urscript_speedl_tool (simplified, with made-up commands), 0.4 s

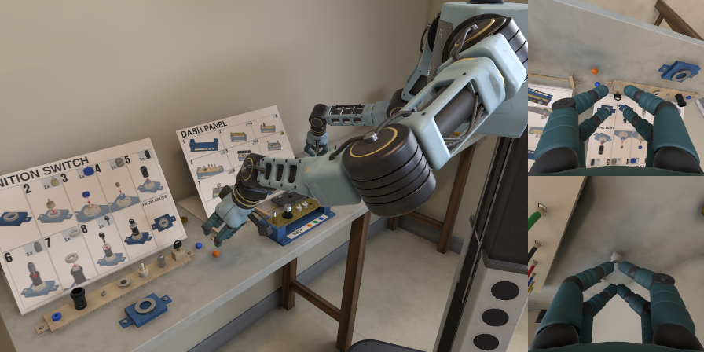R 222 596 1467, 6 85 53, -99 0 11, 5, tips 18 -9 130, 19 12 130, -19 7 131, -19 -5 131. L -102 502 730, -46 84 29, -54 0 -84, 19, tips 19 18 131, 19 -18 131, -19 -17 131, -19 18 131. Base. Camera 1454, 0 44 90, 100 -1 0

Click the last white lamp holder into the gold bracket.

right: speedl(in_tool([-0.011, 0.009, -0.079, -0.03, 0.00, -0.06]), a=5)
right: rq_move(255)
right: set_thumb([0.000, 0.009, -0.006])
right: set_index([0.000, -0.009, -0.007])
right: set_middle([0.000, -0.012, -0.010])
right: set_ring([0.000, 0.011, -0.008])
left: speedl(in_tool([0.000, 0.000, 0.000, 0.00, 0.00, 0.00]), a=5)
left: rq_move(211)
left: set_thumb([0.000, 0.000, 0.000])
left: set_index([0.000, 0.000, 0.000])
left: set_middle([0.000, 0.000, 0.000])
left: set_ring([0.000, 0.000, 0.000])
set_base([0.000, 0.000, 0.000])
